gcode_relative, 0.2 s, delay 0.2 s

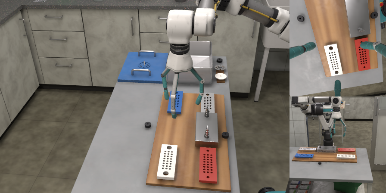R 569 56 215, -1 0 -100, -64 77 0, 112, tips 0 -61 200, 54 31 200, -54 31 200. Camera 659 1005 889, 2 -83 -56, -100 0 -4

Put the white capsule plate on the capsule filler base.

G91 G1 X9.9 Y22.5 Z-38.3 A0.0 B0.3 C11.7 S102.3
M100 (index) -2.7 -1.7 -0.9
M100 (middle) 2.7 -1.7 -0.9
